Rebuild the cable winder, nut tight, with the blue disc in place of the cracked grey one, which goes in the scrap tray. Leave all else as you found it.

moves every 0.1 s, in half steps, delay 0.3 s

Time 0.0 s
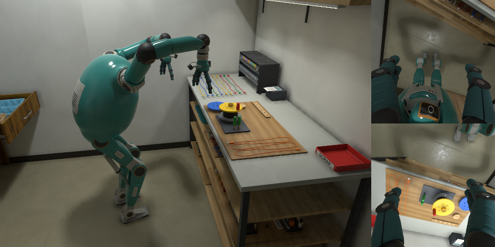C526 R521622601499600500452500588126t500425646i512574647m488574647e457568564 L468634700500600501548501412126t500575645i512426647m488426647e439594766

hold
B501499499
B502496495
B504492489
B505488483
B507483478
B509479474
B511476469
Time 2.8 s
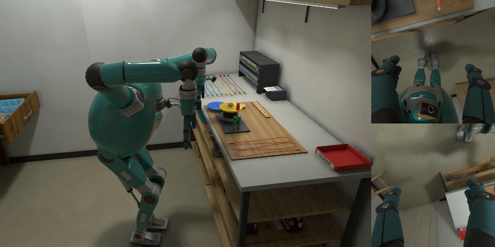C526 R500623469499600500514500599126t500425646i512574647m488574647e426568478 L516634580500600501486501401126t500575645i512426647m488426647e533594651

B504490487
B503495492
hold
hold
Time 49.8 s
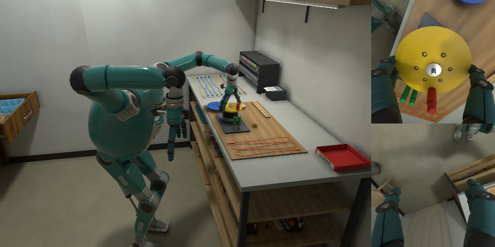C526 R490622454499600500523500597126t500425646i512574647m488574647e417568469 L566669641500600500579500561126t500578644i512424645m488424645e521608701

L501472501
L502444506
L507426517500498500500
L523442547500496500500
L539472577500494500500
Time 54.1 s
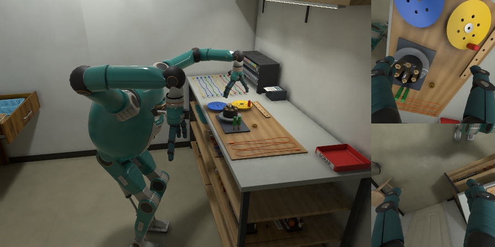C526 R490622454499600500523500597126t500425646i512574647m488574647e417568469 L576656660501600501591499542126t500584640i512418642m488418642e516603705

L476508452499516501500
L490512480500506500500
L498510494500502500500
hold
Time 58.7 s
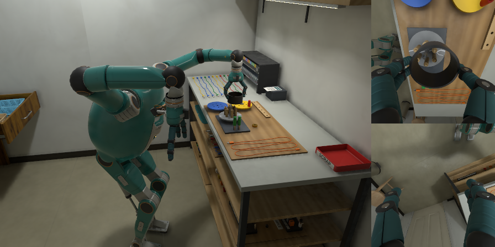C526 R490622454499600500523500597126t500425646i512574647m488574647e417568469 L574651643500600499600500505084t500554645i512453647m488453646e522603698

L589542522501548499500
L567570518500534497500
L543590513500522497500
L522596507
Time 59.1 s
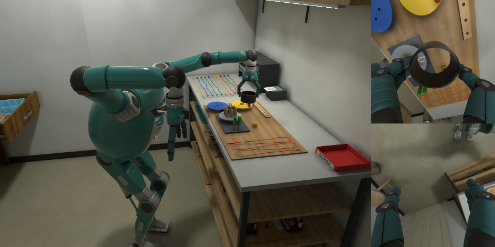C526 R490622454499600500523500597126t500425646i512574647m488574647e418568469 L595653648498600499595501468084t500554645i512453647m488453646e531606687

L507590502
L500574500501500499500
L500554500
L500536500
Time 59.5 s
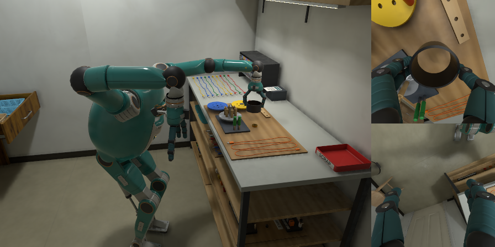C526 R491622454499600500522500597126t500425646i512574647m488574647e418568469 L603672650499600499589501455084t500554645i512453647m488453646e535614681

L500524500
L500512500
L500504500
hold
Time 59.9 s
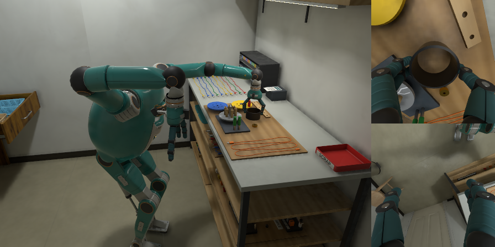C526 R490622454499600500523500597126t500425646i512574647m488574647e418568469 L603682650499600500589501455084t500554645i512453647m488453646e535620681

hold
Lt500488501i500508500m500509500
L500502500500498500500t500496500i500503500m500503500
Lt500501500i500499500m500499500
L500500500t500502500i500498500m500498500
L500496500t500503500i500497500m500497500
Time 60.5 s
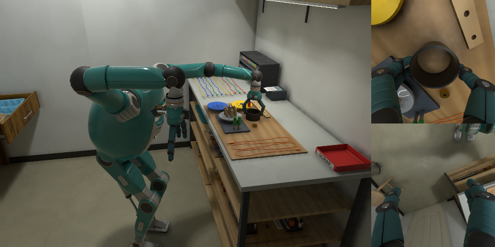C526 R490622454499600500523500597126t500425646i512574647m488574647e418568469 L603683650499600500589501455084t500554645i512453647m488453646e535621681

L500488500500502500500t500504500i500496500m500496500
L500472500t500506500i500491500m500491500
L500462500501500499500t500503500
L499468499t500501500m500495500
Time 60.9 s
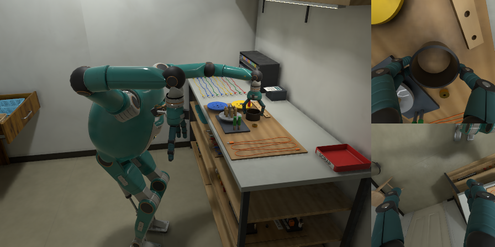C526 R490622454499600500522500597126t500425646i512574647m488574647e418568469 L603683650499600500590501456089t500557645i512451647m488450647e535621681

L499482499t500498500
hold
hold
hold
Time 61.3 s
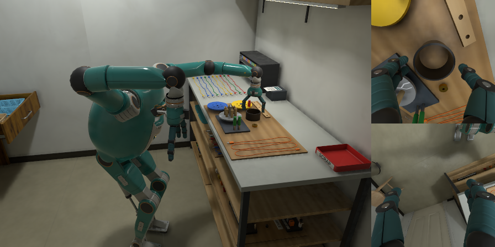C526 R490622454499600500523500597126t500425646i512574647m488574647e418568469 L603677650500600500589500455101t500561645i512443647m488442647e535618681

L500488500t500495500i500504500m500504500
L500472500t500487500i500512500m500512500
L489442499499494499500t500488500m500512500
L472420495499488499500i500512500m500512500e486456523
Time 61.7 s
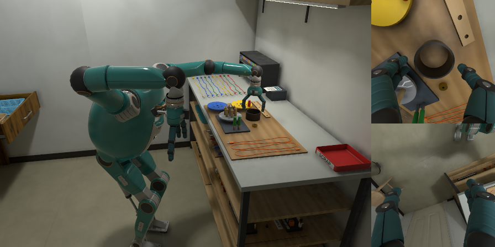C526 R490622454499600500522500597126t500425646i512574647m488574647e418568469 L603676650500600501589500455099t500559645i512442647m488442647e535617681

L444422491500478500500t500496500i500512500m500512500
L417446488499470501500t500497500i500512500m500512500
L403478487500464503500t500495500i500512500m500512500
L399490485499462501500t500492500i500512500m500512500
